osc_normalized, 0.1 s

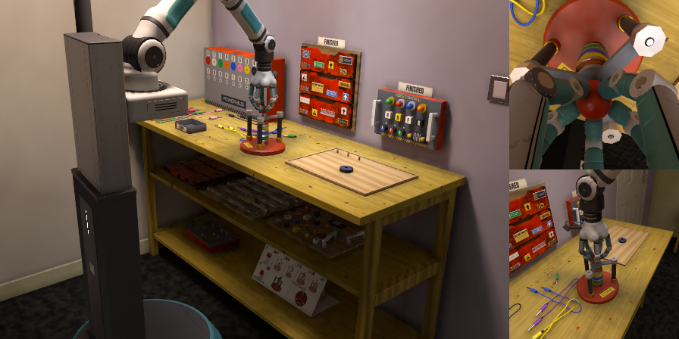R 616 144 177, 0 0 -100, -41 -91 0, 26, tips 0 -21 145, 19 -6 144, 12 17 145, -13 17 145, -20 -7 145. Base. Camera -574 -1649 704, 51 79 -35, 84 -54 1

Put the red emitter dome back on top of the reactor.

[-0.002, -0.004, -0.020, 0.000, 0.000, 0.000, 0.87, 0.000, 0.000, 0.000, 0.000, 0.000, 0.000, 0.000, 0.000, 0.000, 0.000, 0.000, 0.000, 0.000, 0.000, 0.000, 0.000, 0.000, 0.000]
